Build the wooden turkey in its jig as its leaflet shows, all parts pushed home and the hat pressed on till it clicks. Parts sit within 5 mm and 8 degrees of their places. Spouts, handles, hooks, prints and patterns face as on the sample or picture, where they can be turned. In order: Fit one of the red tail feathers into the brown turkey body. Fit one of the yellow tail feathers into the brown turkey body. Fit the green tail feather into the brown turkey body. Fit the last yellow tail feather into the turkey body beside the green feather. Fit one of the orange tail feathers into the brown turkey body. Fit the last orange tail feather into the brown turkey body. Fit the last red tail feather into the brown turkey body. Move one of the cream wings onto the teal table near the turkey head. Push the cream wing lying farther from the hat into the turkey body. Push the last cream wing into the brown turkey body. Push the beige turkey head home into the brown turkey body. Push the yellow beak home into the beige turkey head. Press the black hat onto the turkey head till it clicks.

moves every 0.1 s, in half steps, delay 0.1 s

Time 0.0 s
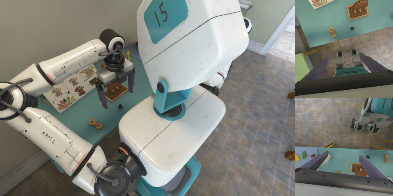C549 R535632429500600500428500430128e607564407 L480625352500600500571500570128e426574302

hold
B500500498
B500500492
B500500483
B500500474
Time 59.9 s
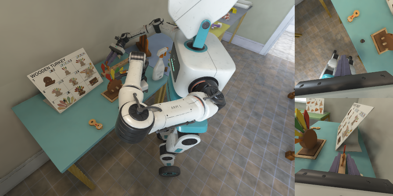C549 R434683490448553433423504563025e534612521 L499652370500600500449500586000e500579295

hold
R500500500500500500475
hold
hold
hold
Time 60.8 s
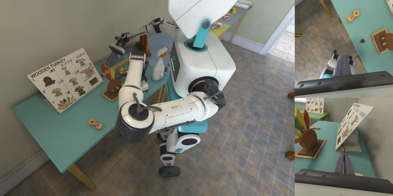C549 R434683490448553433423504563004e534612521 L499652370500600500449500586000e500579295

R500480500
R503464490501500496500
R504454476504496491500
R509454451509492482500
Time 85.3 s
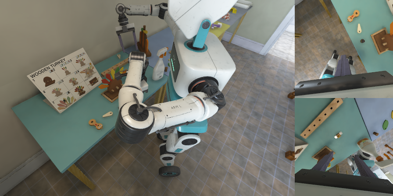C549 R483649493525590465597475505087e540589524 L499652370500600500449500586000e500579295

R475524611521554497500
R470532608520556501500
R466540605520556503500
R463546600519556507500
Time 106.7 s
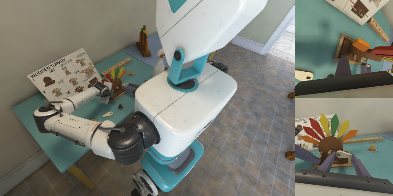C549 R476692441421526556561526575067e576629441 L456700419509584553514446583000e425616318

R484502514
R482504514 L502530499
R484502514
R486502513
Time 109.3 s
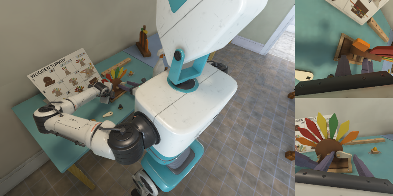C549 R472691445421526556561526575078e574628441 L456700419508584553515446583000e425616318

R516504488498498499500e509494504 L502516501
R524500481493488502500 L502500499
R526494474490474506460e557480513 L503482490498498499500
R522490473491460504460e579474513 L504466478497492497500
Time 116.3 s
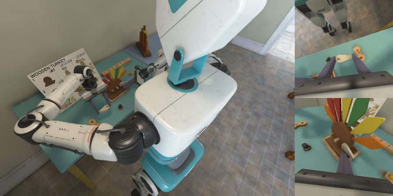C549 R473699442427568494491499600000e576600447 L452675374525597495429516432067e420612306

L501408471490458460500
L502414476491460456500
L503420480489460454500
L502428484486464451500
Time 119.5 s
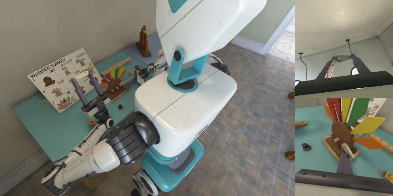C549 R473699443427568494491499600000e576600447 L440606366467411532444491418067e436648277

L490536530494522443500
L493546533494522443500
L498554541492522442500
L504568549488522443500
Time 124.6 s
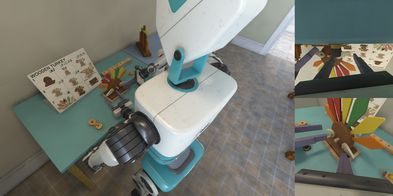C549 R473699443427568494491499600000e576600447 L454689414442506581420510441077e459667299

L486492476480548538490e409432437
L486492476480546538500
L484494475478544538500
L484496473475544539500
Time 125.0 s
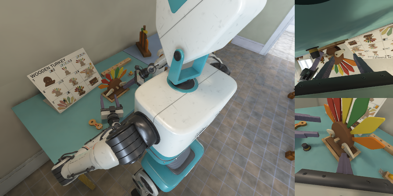C549 R473699443427568494491499600000e576600447 L451687409468507595406482470077e439652285

L483498469473544538500
L483500469473542538500
L483502469473542538500
L482504466471540540500
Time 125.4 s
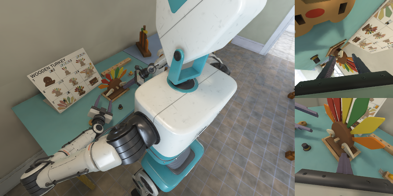C549 R473699443427568494491499600000e576600447 L448686402496520598413452507067e428635275

L482504464469540539500
L484504465469540537500
L482508464469540537500e477424508
L481508462468540537500e479424515
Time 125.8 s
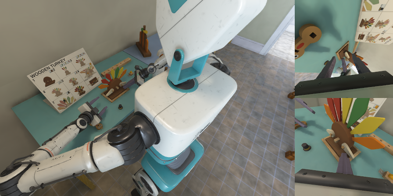C549 R473699443427568494491499600000e576600447 L443686392518547587442434548067e423620270

L479508461466538536500e487442511
L477510461466538536500e491456512
L477512461464538536500e491466525
L479510463464540536500e491470533
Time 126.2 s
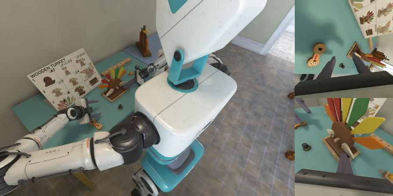C549 R473699443427568494491499600000e576600447 L439688383523572565480438576067e420607272

L481512464462540534500
L482514464461538531500
L482514466461538531500
L484516467459538531500
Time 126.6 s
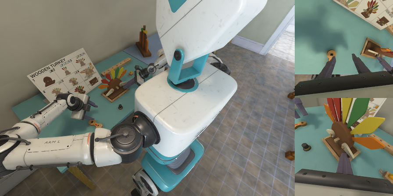C549 R473699443427568494491499600000e576600447 L435690375517592535518462591067e418600281

L484518467459534529500e500474579
L486520474467528524500
L489520480475522518500
L495520488483512510500
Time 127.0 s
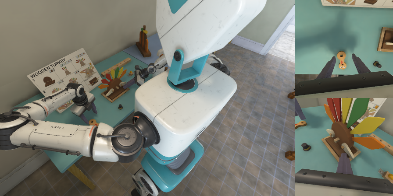C549 R473699443427568494491499600000e576600447 L432694368503600506545493589067e418596295

L499516496491506504500
L500510500
hold
hold
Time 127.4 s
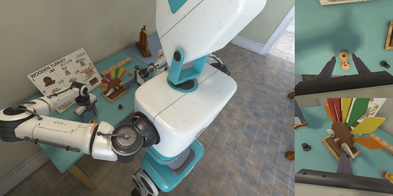C549 R473699443427568494491499600000e576600447 L431696367500600500549500587067e418596301

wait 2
L499510502
L498520501
L498530501
L499534502
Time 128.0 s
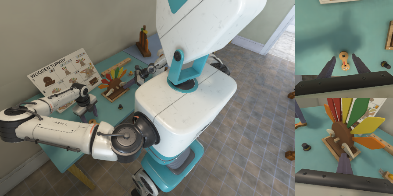C549 R473699443427568494491499600000e576600447 L431698367500600500549500587067e418597301

L499530502
L499522502
L499512502
hold
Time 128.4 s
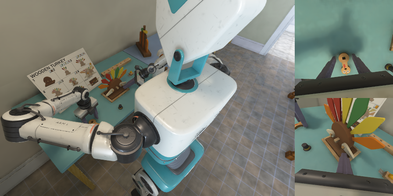C549 R473699443427568494491499600000e576600447 L432704367500600500549500587067e418600303

hold
L498500501500500500460
L499502502500500500460
L499502502500500500460
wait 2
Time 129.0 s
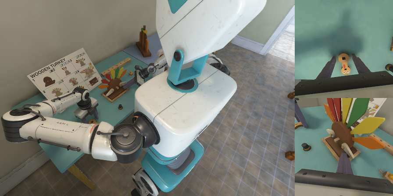C549 R473699443427568494491499600000e576600447 L432704367500600500549500587067e418600302

L498502501500500500460
L498502501500500500460
L499502502498500499490
L499498502498500499490
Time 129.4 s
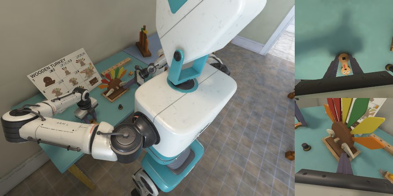C549 R473699443427568494491499600000e576600447 L431704367500600500549500587041e418600302

L499492504500500500490
L497484503
L498478501
L500478500
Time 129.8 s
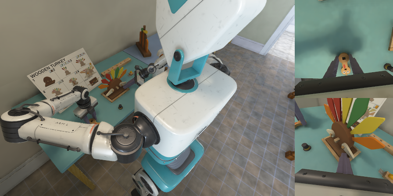C549 R473699443427568494491499600000e576600447 L431701367500600501549500587041e418599302

L499484502
L499490504e501488504
hold
hold
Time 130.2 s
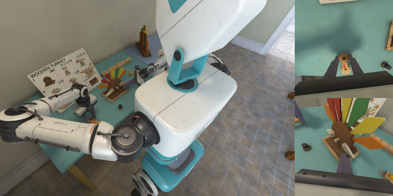C549 R473699443427568494491499600000e576600447 L431698367500600500549500587041e418597301

hold
hold
L501500504505494495500
L501498511513488491500
L506496518523480483500
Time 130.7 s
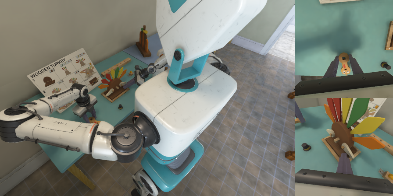C549 R473699443427568494491499600000e576600447 L432698367501600502548498588041e418597300

L509494527533474478500
L514492535540468473500
L519490538541466469500
L522488541539466469500
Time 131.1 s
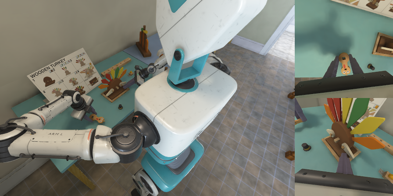C549 R473699443427568494491499600000e576600447 L433697371512597522532475592041e418601287

L526488544539466469500
L530488545538464466500e508524463
L531488547538466465500e507524473
L532486550536466464500e507530483
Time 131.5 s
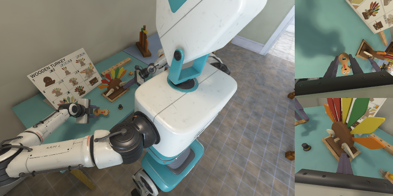C549 R473699443427568494491499600000e576600447 L440693381523578558493442581041e419606276

L534486550534466464500e508542492
L536486551532466463500
L534486550532464463500e513558505
L536488551531464463500e512558518
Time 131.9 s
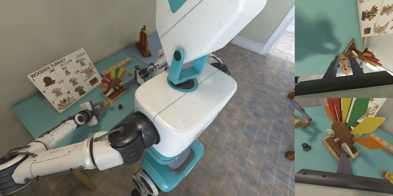C549 R473699443427568494491499600000e576600447 L446691391524556579461431561041e421616274

L538486551531464461500e515562529
L534490550529464462500
L532490550529464462500
L531494547527462460500
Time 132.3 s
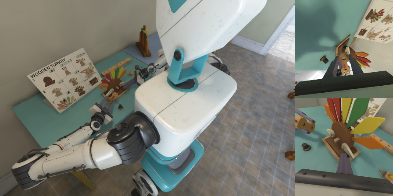C549 R473699443427568494491499600000e576600447 L456687403510527596425438525041e424629280

L530494545525460461500
L530496545524460463500
L526500544522458462500
L524502542522456464500e582580565
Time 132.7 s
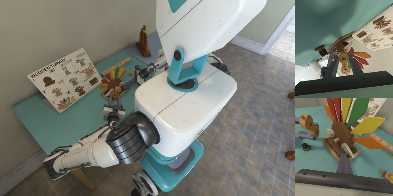C549 R473699443427568494491499600000e576600447 L463686413486508599408462490041e435648290

L523506539519452468500e595574571
L519508538517450474500e613566573
L514512533514448477500e623550576
L507514529510450484500e618532577
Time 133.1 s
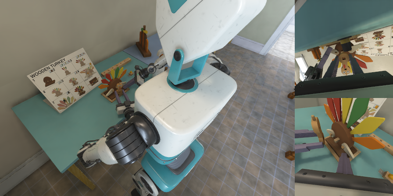C549 R473699443427568494491499600000e576600447 L468686421457500590411487457041e456664305

L502516525505454489500e607514574
L494512521502466494500
L489510518501478498500
L488506513
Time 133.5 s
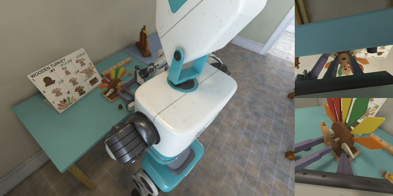C549 R473699443427568494491499600000e576600447 L468689427426500567433500426041e479668321

L491504510498498499500
L494502507
hold
hold
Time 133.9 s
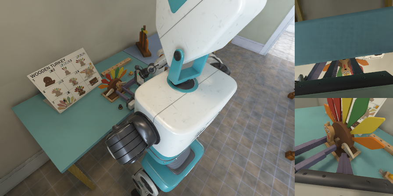C549 R473699443427568494491499600000e576600447 L467690428423500563437500423041e482667324

hold
L497504503
L496504507
L493502511
L491502510501500498500
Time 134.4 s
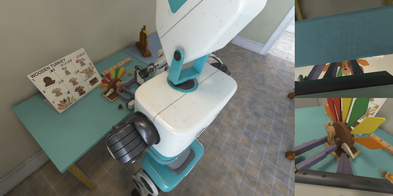C549 R473699443427568494491499600000e576600447 L466690429423500564436499423041e482667324

L489504512
L486502513500500500500
L484502514
L481502518
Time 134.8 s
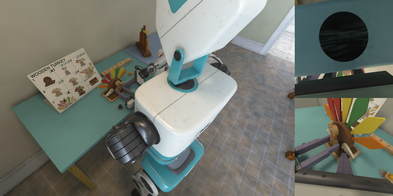C549 R473699443427568494491499600000e576600447 L465690431423500563437500423041e482667326

L481502516
L486502513
hold
hold
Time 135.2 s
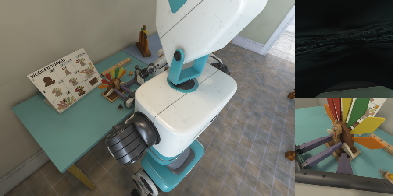C549 R473699442427568494491499600000e576600447 L462690433423500563437500423041e482666327

hold
L492502506
hold
L495502505
L495500503500500500510
L495500503500500500506
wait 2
